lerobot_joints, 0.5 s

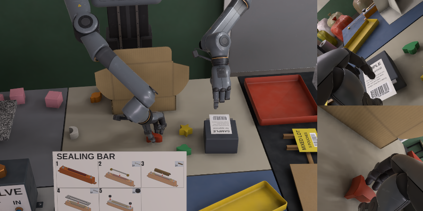R joints 62 1 -77 32 112 -72 -128, 502 76 30, 10 20 -97, -89 46 1, 35, tips 17 21 123, 26 73 124, 6 73 124, -13 41 66. L joints -6 73 -35 123 17 -47 64, 462 313 144, -1 0 -100, -100 -2 1, 23, tips 17 -19 123, 26 -73 125, 6 -43 74, -13 -40 66. Torso joints 827. Base. Camera 1889 3 1256, -79 5 -61, 8 100 -2
{"right_j1.pos": 61.7, "right_j2.pos": 0.8, "right_j3.pos": -77.2, "right_j4.pos": 32.5, "right_j5.pos": 112.4, "right_j6.pos": -71.5, "right_j7.pos": -127.6, "right_grip.pos": 36, "right_thumb_x.pos": 16.7, "right_thumb_y.pos": 21.3, "right_thumb_z.pos": 123.4, "right_index_x.pos": 25.9, "right_index_y.pos": 72.6, "right_index_z.pos": 124.5, "right_middle_x.pos": 5.6, "right_middle_y.pos": 72.6, "right_middle_z.pos": 124.5, "right_ring_x.pos": -13.1, "right_ring_y.pos": 40.6, "right_ring_z.pos": 66.4, "left_j1.pos": -5.7, "left_j2.pos": 73.5, "left_j3.pos": -34.8, "left_j4.pos": 123.2, "left_j5.pos": 16.8, "left_j6.pos": -46.7, "left_j7.pos": 63.9, "left_grip.pos": 24, "left_thumb_x.pos": 17.0, "left_thumb_y.pos": -18.9, "left_thumb_z.pos": 123.0, "left_index_x.pos": 25.9, "left_index_y.pos": -73.5, "left_index_z.pos": 124.6, "left_middle_x.pos": 5.6, "left_middle_y.pos": -43.3, "left_middle_z.pos": 74.5, "left_ring_x.pos": -13.1, "left_ring_y.pos": -40.3, "left_ring_z.pos": 66.5, "t1.pos": 826.8, "forward.pos": 0.0, "left.pos": 0.0, "turn_left.pos": 0.0}

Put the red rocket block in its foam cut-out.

{"right_j1.pos": 61.7, "right_j2.pos": 0.8, "right_j3.pos": -77.3, "right_j4.pos": 32.5, "right_j5.pos": 112.3, "right_j6.pos": -71.4, "right_j7.pos": -127.6, "right_grip.pos": 24, "right_thumb_x.pos": 16.7, "right_thumb_y.pos": 29.3, "right_thumb_z.pos": 123.4, "right_index_x.pos": 24.9, "right_index_y.pos": 64.6, "right_index_z.pos": 124.5, "right_middle_x.pos": 5.6, "right_middle_y.pos": 64.6, "right_middle_z.pos": 124.5, "right_ring_x.pos": -13.4, "right_ring_y.pos": 40.7, "right_ring_z.pos": 65.9, "left_j1.pos": -5.7, "left_j2.pos": 73.5, "left_j3.pos": -34.8, "left_j4.pos": 123.2, "left_j5.pos": 16.8, "left_j6.pos": -46.6, "left_j7.pos": 63.9, "left_grip.pos": 24, "left_thumb_x.pos": 17.0, "left_thumb_y.pos": -18.7, "left_thumb_z.pos": 123.0, "left_index_x.pos": 26.1, "left_index_y.pos": -73.5, "left_index_z.pos": 124.6, "left_middle_x.pos": 5.6, "left_middle_y.pos": -43.3, "left_middle_z.pos": 74.6, "left_ring_x.pos": -13.3, "left_ring_y.pos": -40.5, "left_ring_z.pos": 66.0, "t1.pos": 826.7, "forward.pos": -0.2, "left.pos": 0.0, "turn_left.pos": 0.0}
